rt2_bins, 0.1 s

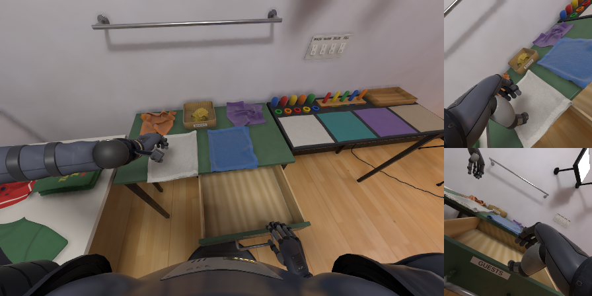R 207 -175 836, 61 28 -74, 74 11 66, 42, tips 15 18 124, 21 75 125, 4 76 125, -13 76 122, -27 78 109. L 466 232 989, 15 -5 -99, -98 11 -16, 42, tips 15 -18 124, 21 -75 125, 4 -76 125, -12 -76 121, -28 -78 109. Base. Head 0 52. Camera 125 0 1457, 62 0 -79, 0 -100 0

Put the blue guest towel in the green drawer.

0 140 128 136 126 137 127 144 128 128 128 128 128 128 128 128 128 128 128 128 128 128 128 131 123 125 127 129 129 143 128 128 128 128 128 128 128 128 128 128 128 128 128 128 128 128 128 128 128 128
